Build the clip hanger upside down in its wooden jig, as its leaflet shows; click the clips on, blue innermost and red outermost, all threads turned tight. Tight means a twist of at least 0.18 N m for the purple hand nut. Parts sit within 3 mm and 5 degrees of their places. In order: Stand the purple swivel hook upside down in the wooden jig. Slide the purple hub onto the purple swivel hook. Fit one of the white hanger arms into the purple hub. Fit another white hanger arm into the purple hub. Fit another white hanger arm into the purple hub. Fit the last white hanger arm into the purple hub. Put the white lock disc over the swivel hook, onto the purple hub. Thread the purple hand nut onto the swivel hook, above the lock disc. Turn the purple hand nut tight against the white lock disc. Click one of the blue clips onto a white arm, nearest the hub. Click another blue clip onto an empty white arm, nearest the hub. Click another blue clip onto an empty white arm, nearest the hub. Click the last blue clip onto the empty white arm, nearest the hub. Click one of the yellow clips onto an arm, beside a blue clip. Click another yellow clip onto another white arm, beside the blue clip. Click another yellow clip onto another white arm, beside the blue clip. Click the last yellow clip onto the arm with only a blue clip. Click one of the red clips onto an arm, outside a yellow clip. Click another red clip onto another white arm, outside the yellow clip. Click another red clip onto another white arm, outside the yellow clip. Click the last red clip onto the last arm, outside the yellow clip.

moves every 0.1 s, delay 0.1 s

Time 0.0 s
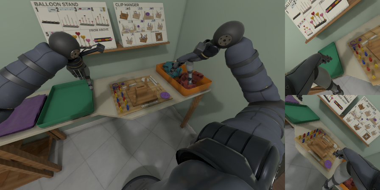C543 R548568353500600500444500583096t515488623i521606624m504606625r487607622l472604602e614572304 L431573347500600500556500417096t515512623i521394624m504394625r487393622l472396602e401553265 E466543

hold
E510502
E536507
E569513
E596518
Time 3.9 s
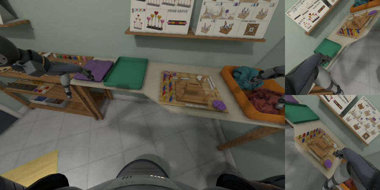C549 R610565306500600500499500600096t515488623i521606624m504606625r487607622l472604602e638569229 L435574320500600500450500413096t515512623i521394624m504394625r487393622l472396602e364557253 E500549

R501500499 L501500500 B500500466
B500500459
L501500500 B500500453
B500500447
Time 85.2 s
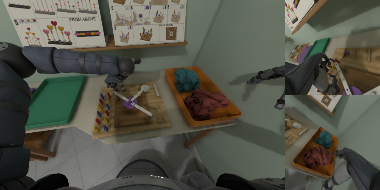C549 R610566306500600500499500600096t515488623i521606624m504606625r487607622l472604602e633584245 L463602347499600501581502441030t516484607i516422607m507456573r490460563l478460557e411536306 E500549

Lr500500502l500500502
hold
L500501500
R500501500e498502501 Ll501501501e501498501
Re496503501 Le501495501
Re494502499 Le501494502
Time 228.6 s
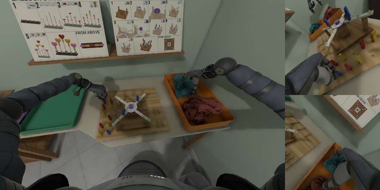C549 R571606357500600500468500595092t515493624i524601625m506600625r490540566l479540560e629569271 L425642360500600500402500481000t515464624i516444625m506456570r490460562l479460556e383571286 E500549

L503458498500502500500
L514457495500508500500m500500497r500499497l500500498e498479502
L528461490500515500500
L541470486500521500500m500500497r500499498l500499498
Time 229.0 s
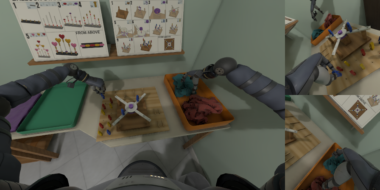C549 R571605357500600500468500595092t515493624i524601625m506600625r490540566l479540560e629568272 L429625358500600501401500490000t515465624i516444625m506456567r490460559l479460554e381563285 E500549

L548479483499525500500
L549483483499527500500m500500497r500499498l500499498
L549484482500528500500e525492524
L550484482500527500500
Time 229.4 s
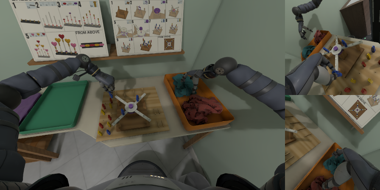C549 R571605357500600500468500595092t515493624i524601625m506600625r490540566l479540560e629568271 L449615351500600501404500527000t515465624i516444625m507456564r490459557l478459551e387560292 E500549

L547486483500525500500m500499499r499498499l500499500
L534498488500518500500
L518511493499511500500
L506511497
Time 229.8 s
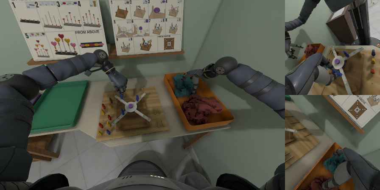C549 R571605357499600500468500595092t515493624i524601625m506600625r490540566l479540560e628568272 L466612345500600501417499556000t515464624i516444625m507455563r490457556l478458551e398558301 E500549

hold
L500500500
hold
hold
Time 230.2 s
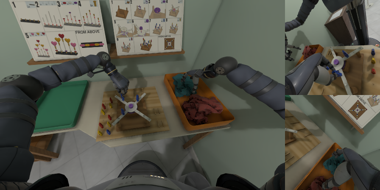C549 R571605357500600500468500595092t515493624i524601625m506600625r490540566l479540560e629568272 L468614345500600500419500558000t515465624i516444625m507455563r490457556l478458551e400559302 E500549

hold
L499502500
L500504500500500499500
L500505500
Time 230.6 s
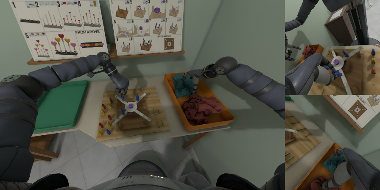C549 R571605357500600500468500595092t515493624i524601625m506600625r490540566l479540560e629568272 L468615345500600500419500558000t515465624i516444625m507455563r490457556l478458551e400559302 E500549

L500505500
L500505500
L500506500
L500506500
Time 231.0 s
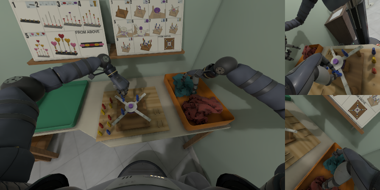C549 R571605357500600500468500595092t515493624i524601625m506600625r490540566l479540560e629568272 L468617345501600500419501558000t515465624i516444625m507455563r490457556l478458551e400561302 E500549

L500505500
L500503500501500499500
hold
L500500500500500500500
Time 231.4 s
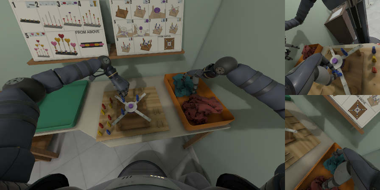C549 R571605357500600500468500595092t515493624i524601625m506600625r490540566l479540560e628568271 L468619345501600501419501558000t515465624i516444625m507455563r490457556l478458551e400562302 E500549

hold
Re500495499 L500500500e501496500
L500502500
L500505500
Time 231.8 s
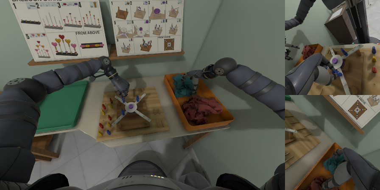C549 R571607357500600500468500595092t515493624i524601625m506600625r490540566l479540560e628570271 L468621345501600501419501558000t515465624i516444625m507455562r490457556l478458551e400564302 E500549

L500507499
L499509500
L499510500
L499511500
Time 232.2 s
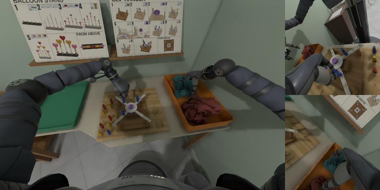C549 R571607357499600500468500595092t515493624i524601625m506600625r490540566l479540560e628569272 L468622346502600501419501558000t515464624i516444625m507455563r490457556l478458551e401564303 E500549

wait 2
L499508500
L499505500
L499502500
L499500500
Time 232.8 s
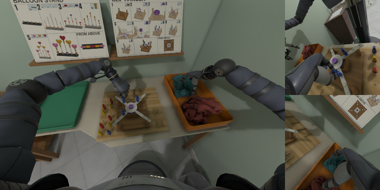C549 R571607357500600500468500595092t515493624i524601625m506600625r490540566l479540560e628569272 L468622345502600501419501558000t515465624i516444625m507455563r490457556l478458551e401564303 E500549

L499500500
L500500500
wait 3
Rt500499500i498501500m499488499
Rt500497500i495503500m498466490
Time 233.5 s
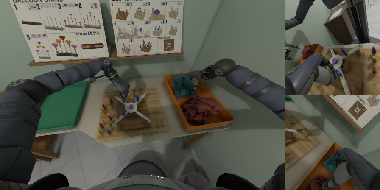C549 R571607357500600500468500595092t515493624i524601625m506600625r490540566l479540560e629569271 L468621345501600501419501558000t515465624i516444625m507455563r490457556l478458551e401564302 E500549

Rt500495499i493504499m499450468
Ri494503499m501459455
Rm502480462
Rm501495481
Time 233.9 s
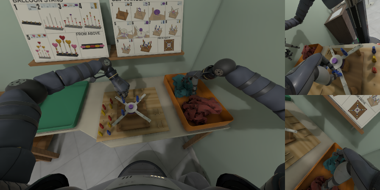C549 R571607357500600500468500595073t515489623i517605624m505549594r490540566l479540560e629569271 L468621345501600501419501558000t515465624i516444625m507455563r490457556l478458551e401564302 E500549

Rm500499494
hold
R497498499500499500500t500510501i499494501 Lt501492498i502508497
R489492495500497500500t500511501i499489501 Lt500499500i500501500
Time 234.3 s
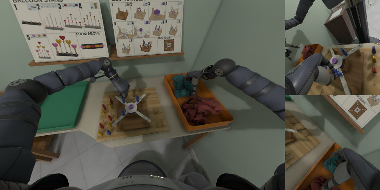C549 R571607357500600500468500595071t515488623i516605624m506544575r490540566l479540560e629569271 L468621345501600501419501558000t515465624i516444625m507455563r490457556l478458551e401564302 E500549

R478490490500494500500t500514501i500488501 Lt500501500i500499500
R464496484500490500500t500512500i500487500 L499500500t500502500i499498500
R454503480500487500500t500512500i500487500 L499497500t500503500i499497500
R451506478500486500500t500512500i500488500 L500489500t500503500
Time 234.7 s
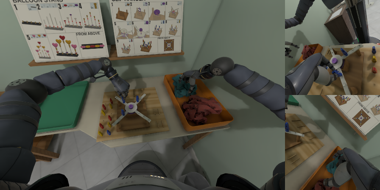C549 R561604353499600500459500591048t515504625i515591625m506543575r490540566l479540560e627569274 L468621345501600501419501558003t515467624i516443626m507455563r490457556l478458551e401564302 E500549

R450506478500487500500t500512500i500487500 L498481500500499500500t500501500i500497500m500500501
R451506477500487500500t500510500i500488500e485505520 L493478498500495500500i499497500m500500502r500501502l500500503
R451505477500486500500t500509500i500488500 L483481494500488500500m500501507r500502506l501502505e476489484
R450505478500486500500t500509500i500489500 L467491489500477500500i500498500m500503506r500502504l501503506e459491469
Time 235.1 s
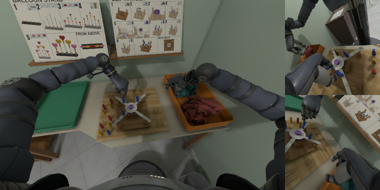C549 R542606344500600500444500583028t515517625i515576625m506543575r490540566l479540560e622573281 L467615345501600501418501557006t515469624i516440626m507455563r490457556l478458551e398561301 E500549

R450505478500486500500t500510500i500495500 L454499485500468500500t500501500m500501506r500502506l500501503e448494454
R450506477499486500500t500504500i500496500 L449503483499465499500m499499504r500501505l500500502e449497446
R450504477500487500500t500504500 L450501484499465499500m499499504l500500502
R452506478500487501500t500503499i500495499m500500499r500500499l500500499 L451502484499465500500
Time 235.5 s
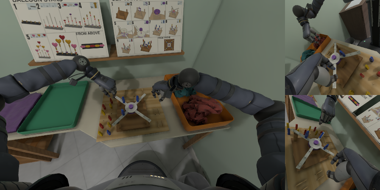C549 R519609333500600500425500567011t515528625i515565625m506543574r490540566l479540560e612576291 L449612339501600501401501516007t515469624i516437626m507456571r490460564l478460557e379558283 E500549

R452506478500486501500t500502500i500499500m500501500r500500499l500499500 L452502484500465500500r500500501l501500501
R452506478500486500500r499500500 L452502483500465500500m500500501l501500501
R451505478500487500500r500500501 L451502483499465500500
R451505478500487500500 L450502484499465500500l500501501
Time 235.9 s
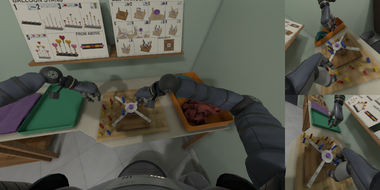C549 R500611324500600500415500552007t515530624i515563625m506544574r490540566l479539560e596580301 L430613333501600501405501470008t515469624i516437626m506456573r490460566l478460559e365557257 E500549

R451506478500486500500m500499500 L451502485500465500500
R451506478500486501500 L452502485500465500500
R452505478500487501500 L455501485499467501500
R452505477500487500500 L462501487499473501500e500499467
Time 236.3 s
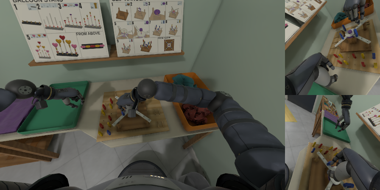C549 R476614313500600500405500531008t515530625i515563626m506543574r490540566l479539560e577583308 L406614325501600501439501421008t515469624i516437626m506456574r490460566l478461560e361555233 E500549

R452507478500486501500e454500506 L473501491500481500500e501502477
R453511479500486501500 L487501496500491500500
R460519482501489501500
R474535488500493501500
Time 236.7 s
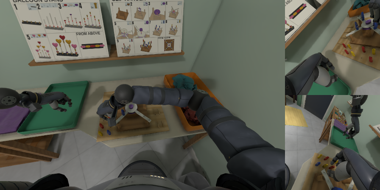C549 R455618303500600500401501511008t515530625i515563626m506543574r490540567l479539560e557584311 L394614321500600501464501407008t515469624i516437626m506456574r490460566l478461560e362555223 E500549

R488544495
R497541499
R501529500
R502514500501500500500
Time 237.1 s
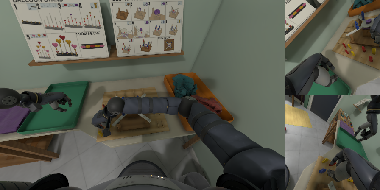C549 R447634300500600500400500504008t515530625i515563626m506543574r490540567l479539560e550592307 L394615320500600500464500407008t515469624i516437626m506456574r490460566l478461560e362555223 E500549

hold
R500500500
hold
R500503500
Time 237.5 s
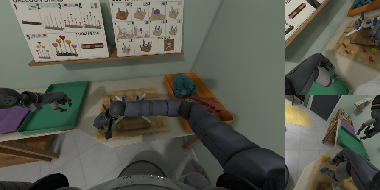C549 R447637300500600500400500504008t515530625i515563626m506543574r490540567l479539560e551594306 L394615321500600500464500407008t515469624i516437626m506456574r490460566l478461560e362555223 E500549

R500511500499500500500
R500517501
R500519501
R500516500
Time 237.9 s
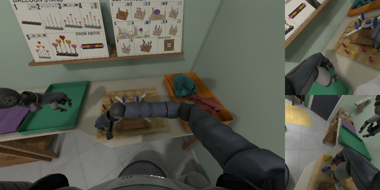C549 R447643300500600499400500504008t515530625i515563626m506543574r490540567l479539560e551596305 L394615320500600500464500407008t515469624i516437626m506456574r490460566l478461560e362555223 E500549

R501509500
hold
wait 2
Rt500506500i501495500
hold
